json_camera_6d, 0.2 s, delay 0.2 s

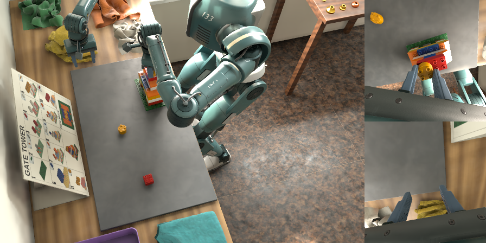R -386 -237 1580, -5 51 86, -94 27 -22, 60. L -114 -191 1495, -5 51 86, 17 -84 51, 31. Base. Camera 1373, 5 -51 -86
{"right": {"position": [-0.386, -0.237, 1.580], "rotation": [0.350, 0.814, -0.463, -0.935, 0.275, -0.223], "gripper": 0.060}, "left": {"position": [-0.114, -0.191, 1.495], "rotation": [-0.985, -0.169, 0.043, 0.167, -0.845, 0.508], "gripper": 0.031}, "base": [0.000, 0.000, 0.000]}

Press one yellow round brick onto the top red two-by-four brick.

{"right": {"position": [-0.386, -0.236, 1.580], "rotation": [0.350, 0.814, -0.463, -0.935, 0.275, -0.223], "gripper": 0.060}, "left": {"position": [-0.115, -0.184, 1.506], "rotation": [-0.985, -0.169, 0.046, 0.169, -0.845, 0.507], "gripper": 0.000}, "base": [0.000, 0.000, 0.000]}
